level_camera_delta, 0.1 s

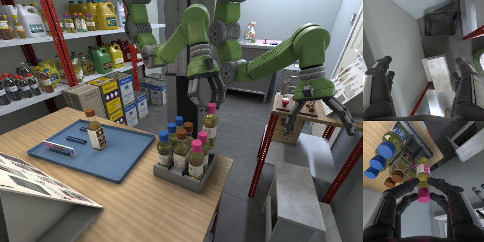R 81 251 503, 16 91 -39, 92 0 38, 14, tips 18 -15 147, 18 15 147, -18 20 145, -18 -19 145. L 399 299 444, 19 91 -38, -68 40 61, 126, tips 18 74 147, 18 -74 147, -18 -74 147, -18 74 147. Base. Camera 472, 0 52 86, 100 1 0

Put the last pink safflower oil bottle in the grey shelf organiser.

R500504500500500500499t500500499i500500500m500487495r500513495 L500500500 B500500500
